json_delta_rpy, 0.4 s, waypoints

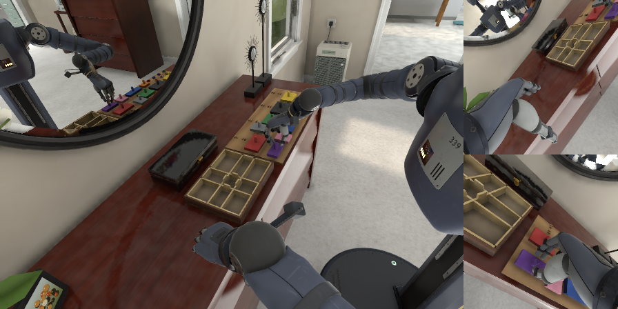R 467 -319 834, 0 0 -100, 95 -30 0, 21, tips 15 28 124, 24 65 126, 6 65 125, -10 40 66, -21 39 60. L 539 225 951, 0 0 -100, -77 64 0, 96, tips 15 12 123, 21 -106 124, 4 -106 125, -13 -107 122, -28 -104 102. Base. Camera 443 475 1461, 19 -73 -65, -98 -18 -9

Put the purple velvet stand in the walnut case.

{"right": {"position": {"x": -0.4, "y": 0.4, "z": -5.9}, "rotation": {"roll": 0.3, "pitch": -0.1, "yaw": 0.4}, "grip": 0.20, "thumb": {"thumb_x": 0.0, "thumb_y": 2.0, "thumb_z": 0.0}, "index": {"index_x": 0.0, "index_y": -2.5, "index_z": 0.0}, "middle": {"middle_x": 0.0, "middle_y": -1.9, "middle_z": 0.0}, "ring": {"ring_x": -0.1, "ring_y": 0.0, "ring_z": -0.7}, "little": {"little_x": 0.2, "little_y": -0.1, "little_z": 0.1}}, "left": {"position": {"x": 0.1, "y": -0.5, "z": 0.2}, "rotation": {"roll": 0.0, "pitch": 0.0, "yaw": 0.8}}, "base": {"forward": -0.4, "left": 0.0, "turn_left": 0.0}}
